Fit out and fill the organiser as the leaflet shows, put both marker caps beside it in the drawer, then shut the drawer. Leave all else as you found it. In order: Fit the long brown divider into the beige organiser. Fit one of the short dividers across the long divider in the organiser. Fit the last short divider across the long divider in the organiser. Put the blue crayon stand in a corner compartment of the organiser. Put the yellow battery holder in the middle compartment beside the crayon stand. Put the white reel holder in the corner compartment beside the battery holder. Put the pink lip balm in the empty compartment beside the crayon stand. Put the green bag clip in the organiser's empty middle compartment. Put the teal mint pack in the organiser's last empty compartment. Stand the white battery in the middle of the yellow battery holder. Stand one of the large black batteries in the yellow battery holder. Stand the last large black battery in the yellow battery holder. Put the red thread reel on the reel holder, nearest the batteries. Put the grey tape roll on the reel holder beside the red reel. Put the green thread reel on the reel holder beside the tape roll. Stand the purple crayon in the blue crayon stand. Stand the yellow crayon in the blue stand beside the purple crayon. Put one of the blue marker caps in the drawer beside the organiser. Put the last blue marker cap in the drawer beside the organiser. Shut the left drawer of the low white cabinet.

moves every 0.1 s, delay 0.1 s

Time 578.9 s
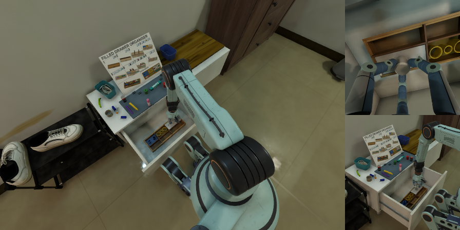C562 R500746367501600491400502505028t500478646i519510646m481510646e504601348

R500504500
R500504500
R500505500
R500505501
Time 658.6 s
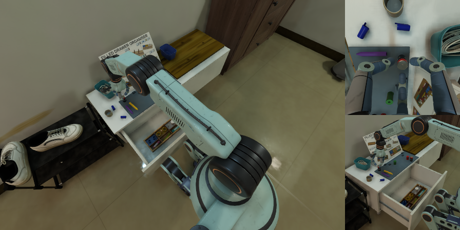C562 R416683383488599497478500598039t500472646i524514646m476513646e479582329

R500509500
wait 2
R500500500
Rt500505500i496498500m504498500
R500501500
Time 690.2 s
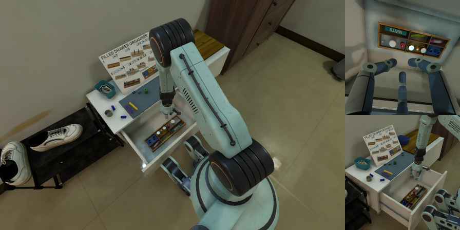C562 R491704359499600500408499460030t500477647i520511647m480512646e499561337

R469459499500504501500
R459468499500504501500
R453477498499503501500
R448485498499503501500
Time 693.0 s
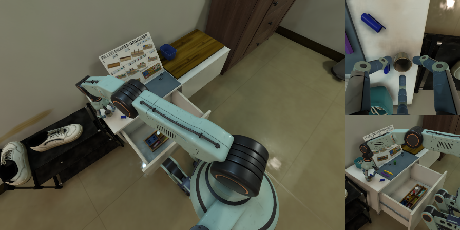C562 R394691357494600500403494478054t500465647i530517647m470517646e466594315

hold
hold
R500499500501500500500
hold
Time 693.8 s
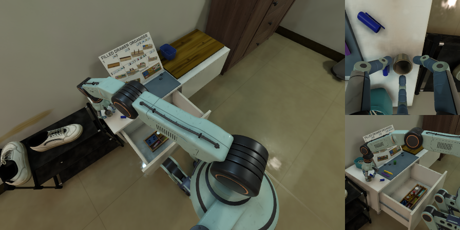C562 R394693357494600501403494478051t500467647i529517647m471517646e466596314

Rt500505500i496498500m504498500
Rt500505500i495498500m504498500
Rt500505500i495498500m504498500
Rt500501500i499500500m501499500
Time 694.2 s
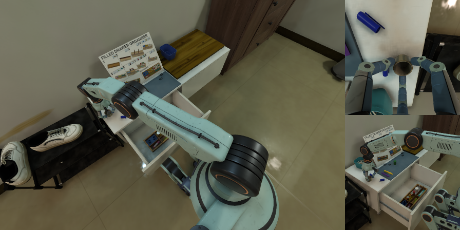C562 R394693357494600501403494478041t500473647i525514647m475515646e466596314

Rt500503499i495497498m504497499
Rt500507497i491494496m509495496
Rt500510496i487492494m513493495
hold
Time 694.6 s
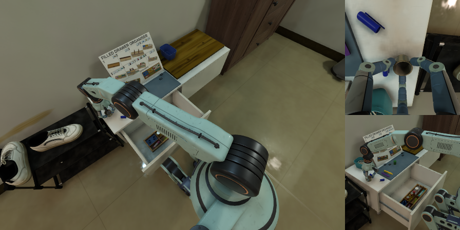C562 R394693357494600501403494478039t500474646i524514646m476514646e466596314

hold
R500492500
R502484500
R515479502
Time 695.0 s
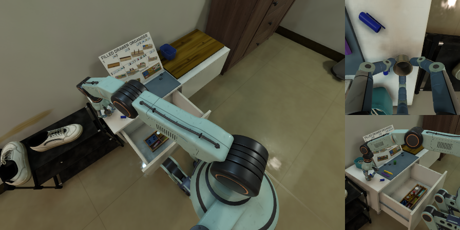C562 R394690357494600501403494478038t500474646i523514646m476514646e466595314

R530480504
R542486504
R550494504
R553498505
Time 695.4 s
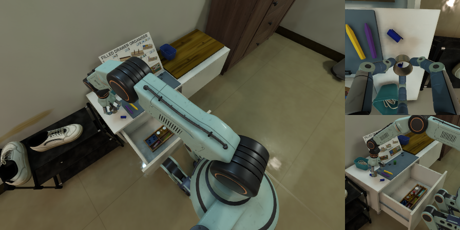C562 R408684359493600501403494478038t500474646i523514646m476514646e471575317

R554499505
R553499505
R553500505
R553500505
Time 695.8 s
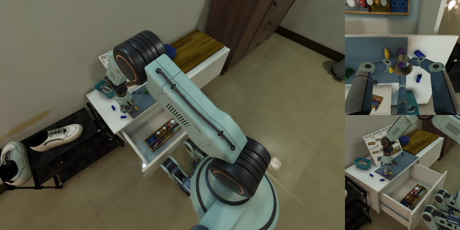C562 R432683361493600501403494478038t500474646i523514646m476514646e480559321

R552500505500501499500
R552500505
R553500505
R552501505
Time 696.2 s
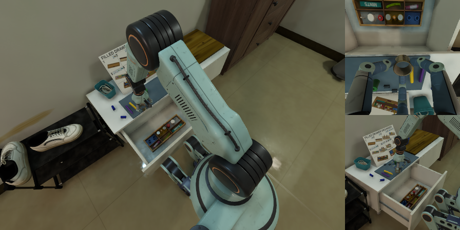C562 R455683363494600501402494479038t500474646i523514646m476514646e490550324

R552503505
R552506505
R553509506
R550514505
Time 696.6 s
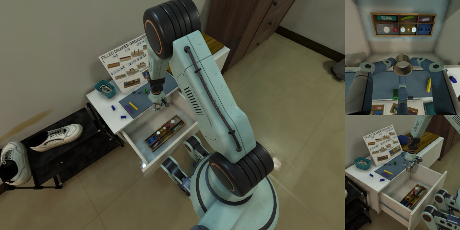C562 R479685365494600501402494479038t500474646i523514646m476514646e499546328

R547521504
R539530504
R531540503
R517547501
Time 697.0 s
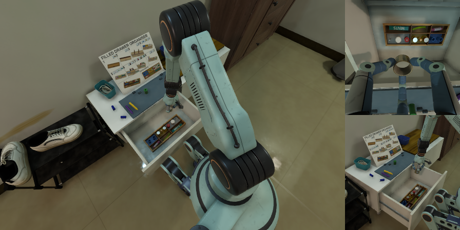C562 R498696367494600501402494479038t500474646i523514646m476514646e507550336

R507552500
R501552500
R500552500
R499551500
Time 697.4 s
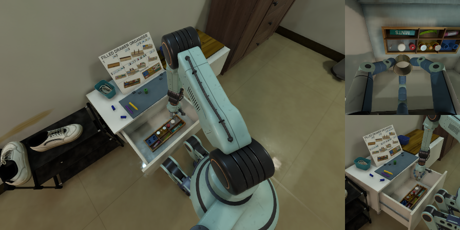C562 R501719367494600500402495479038t500474646i523514646m476514646e506570345

R499547501
R499535501
R499523501
R498510502i489492496m512495496
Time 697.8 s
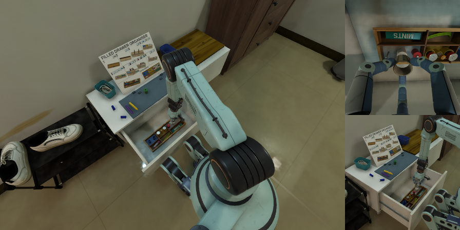C562 R501737367494600500402495479038t500474646i523514646m476514646e505589348

R499503502
hold
hold
Ri487493495
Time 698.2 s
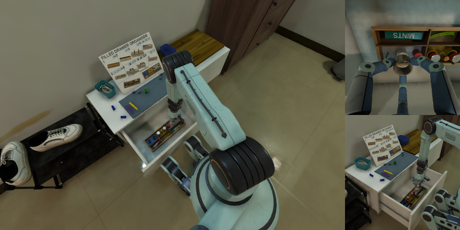C562 R501739367494600501402495479038t500474646i525513647m477514646e505592348

hold
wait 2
R500501500499500499500
R500502500m510493496
R500503500499501499500
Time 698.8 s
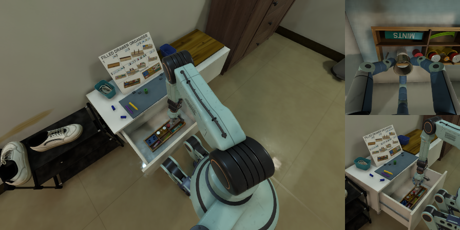C562 R501739367495600500402495479038t500474646i524513647m477514646e505592348

R500503500
R500504500499500500500
R500505500
R500505500
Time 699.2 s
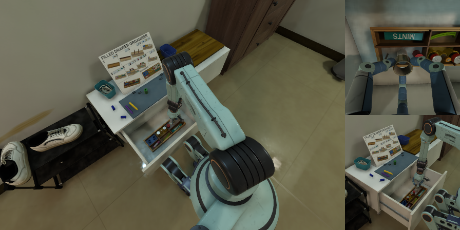C562 R501741367496600499402495480038t500474646i524513647m477514646e505593348

R500505500
R500505500
R500505500
R500505500
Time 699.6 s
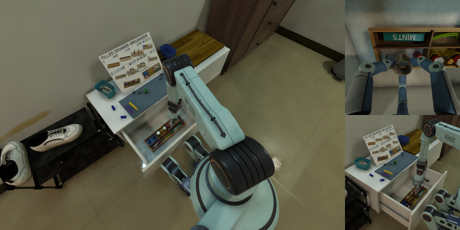C562 R501743367496600499402495480038t500474646i524513647m477514646e505596349

R500505500
R500505500
R500505500
R499505500
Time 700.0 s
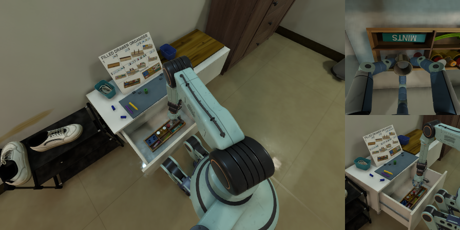C562 R501745367496600499402495480038t500474646i524513647m477514646e505598349

R499505500i487494495
R500506500
R500506500
R500505500
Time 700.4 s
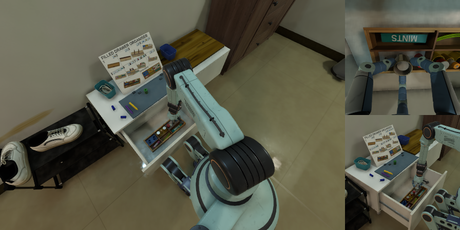C562 R501748367496600499402495480038t500474646i524514647m476514646e505600349

R500505501
R500505501
R500504500
hold
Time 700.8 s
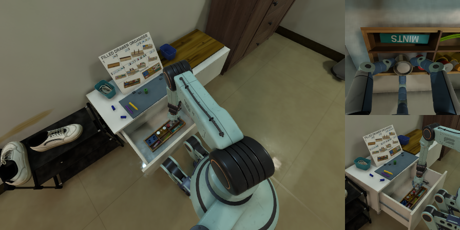C562 R501750367496600499402495480038t500474646i524514647m476514646e505603348

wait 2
R500499500t500504499i493496498m506497498
Rt500500501i499500500m501500500
Rt500498500i502501500m498501500
Rt500498500i502502500m498501500
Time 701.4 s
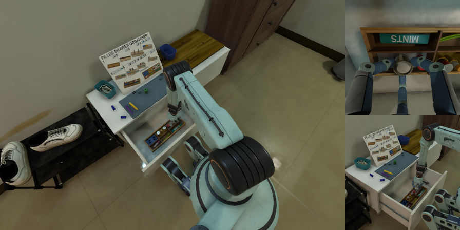C562 R501750367496600499402495480039t500473647i524514647m476514646e505603348

Rt500498499
hold
Rt500498500i501500500
hold
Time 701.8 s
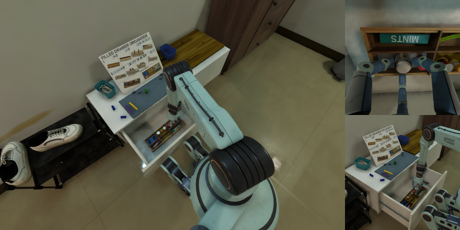C562 R501750367496600499402495480044t500470646i526516647m474515646e505603348

R500498500i499499499
R500492500t500504499i494496498m504498499
R500484500t500502500i498499500m502499500
R500470500500499500500t500503499i496498499m504498499
R500458500500498500500t500499501i501501501m499500501
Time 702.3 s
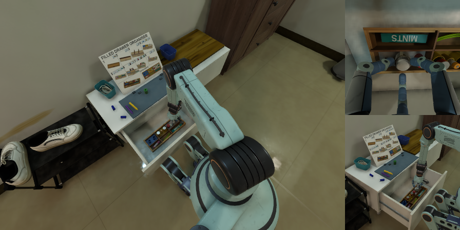C562 R501746367496600499402495480039t500472646i523514646m476514646e505599349

R500451500500497499500t500500501i501500501m499500501
R501449499500496499500
R501449499500497499500i501500500
R500449499500497499500
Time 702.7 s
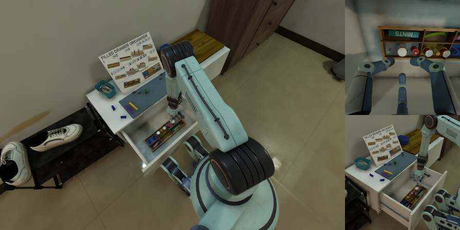C562 R501726368496600500403496475040t500472647i524514647m475514647e505579347

R500448500499496499500
R499449501499496499500
R494451505500497499500
R487453509500496499500
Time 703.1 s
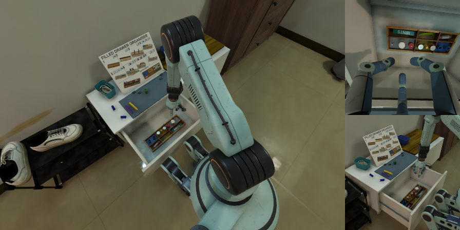C562 R500703368497600500405497470040t500472647i524514647m475514647e507558340

R478459515499495499500
R469467522500495499500
R463478526500496499500
R461486527500496500500
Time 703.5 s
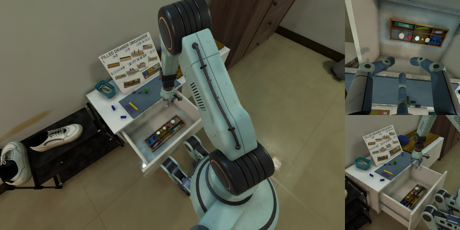C562 R491685374498600500407499464040t500472647i524514647m475514647e506547333

R458493529500496500500
R457497529500497500500
R458500529500497500500
R459501528500497500500
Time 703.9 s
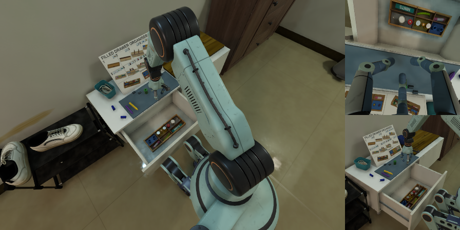C562 R474681387500600499409499459040t500472647i524514647m475514647e500554334

R461502527501497500500
R463503525501497500500
R474504518
R484505511501499501500
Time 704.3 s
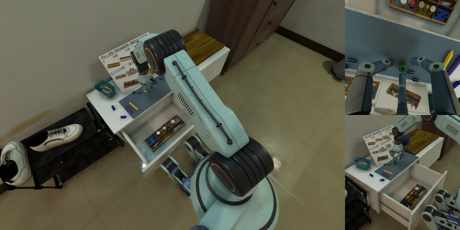C562 R456682398501600499411500455040t500472647i524514647m475514647e494570338

R492503505
R497502502
hold
hold
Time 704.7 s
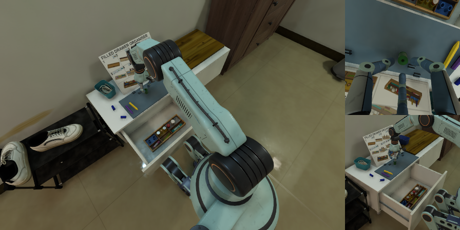C562 R452683401500600500411500454040t500472647i524514647m475514647e492576339

hold
R502507499
R502515498
R502517498
R501514499
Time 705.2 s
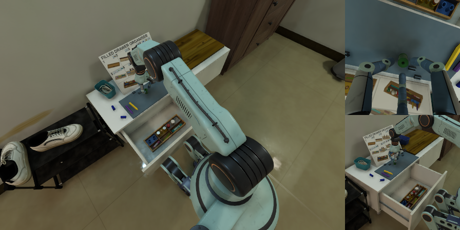C562 R452686401500600500411500454040t500472647i524514647m475514647e492577339

R500508500
hold
hold
R500501500t500506500i496498500m505497500
R500502500
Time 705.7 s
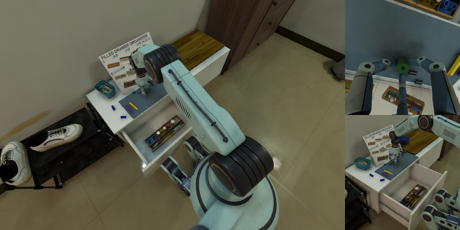C562 R453690401500600500411500454040t500472647i524514647m475514647e492580339

Rt500506500i496498500m505497500
Rt500506500i496498500m505497500
Rt500506500i496498500m505497500
Rt500506500i496497500m505497500
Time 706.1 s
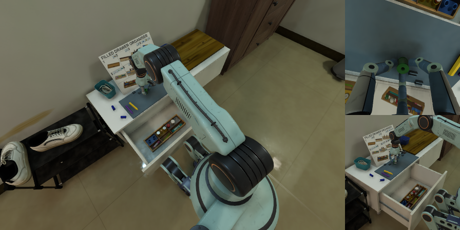C562 R453691401500600500411500454027t500480647i520512647m481511647e492580339

Ri496497500m505497500
Rt500503498i497498498m504498498
Rt500507496i492495496m509495495
Rt500511494i487493493m513493492
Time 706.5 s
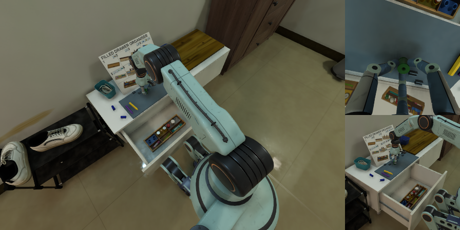C562 R453690401500600500411500454021t500483647i518510647m484509647e492580339

hold
hold
R504495498t500509496
R510490496
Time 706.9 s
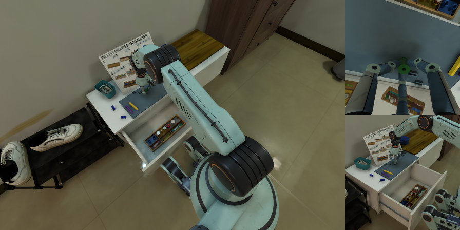C562 R453690401500600500411500454019t500485646i518510646m485508646e492580339

R522490491
R532493486
R539495482
R543497481
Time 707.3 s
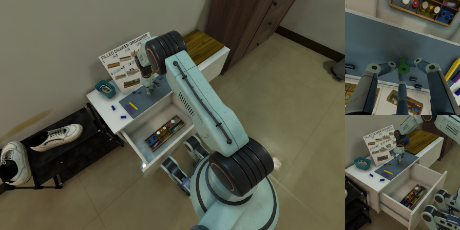C562 R464687396500600501411500454019t500485646i518510646m485508646e495569338

R545498480
R547499479
R548502479
R548505479i487492493m512495494
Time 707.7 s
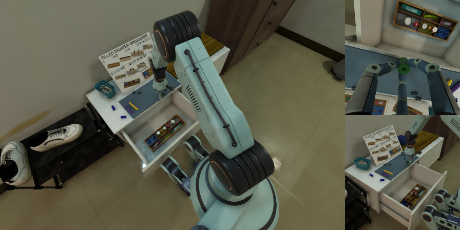C562 R484686387499600501411500454019t500485646i518510646m485508646e503556337

R547511479
R543518481
R538529483
R529538487
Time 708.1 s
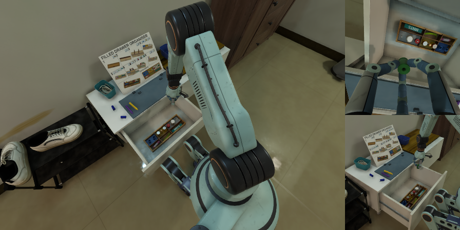C562 R503693378499600500411500454019t500485646i518510646m485508646e510552338

R517547492
R507552496
R501552499
R500552500
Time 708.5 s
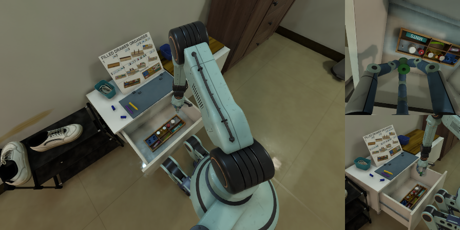C562 R510713375500600500411500454019t500485646i518510646m485508646e512566346

R500552500
R500549500
R499536501
R499522501i486494493m513495494
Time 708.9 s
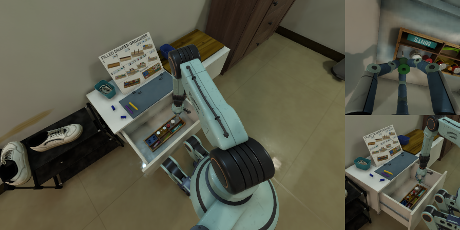C562 R510735375500600499411500454019t500485646i518510646m485508646e511587350

R500510500
R500503500
hold
hold
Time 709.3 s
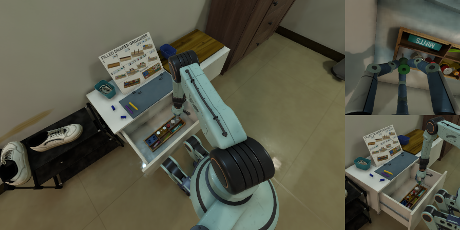C562 R510739375500600500411500454019t500485646i517511646m485508646e511593351

hold
R500501501
R500502501
R500503501499500501500
R500503501498500501500
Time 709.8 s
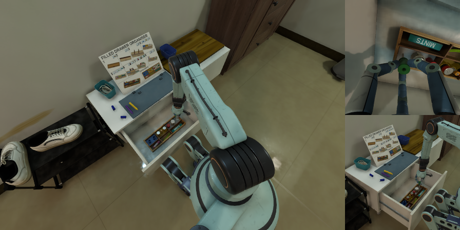C562 R510740375500600500411500454019t500485646i517511646m485508646e511594351

R501503501
R501504501
R500505501
R500506500
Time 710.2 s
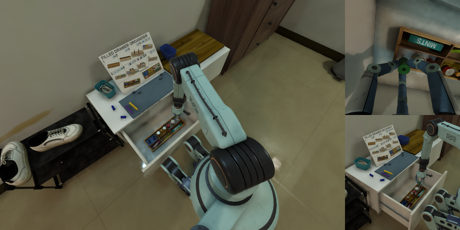C562 R510742376499600498411498454019t500485646i517511646m485508646e511596351

R500506499t500508496i487492493m514496493
R500505500
R500504501
R500505500
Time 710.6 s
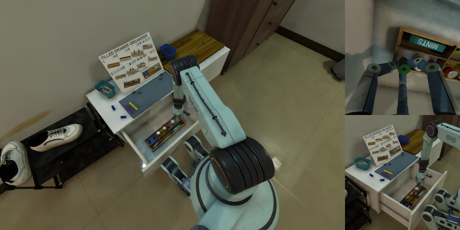C562 R510744376499600498411498454019t500485646i518510646m486509646e512598351

R500506500
R500506500
R500505500
R499505500t501507497i486494493m512495494
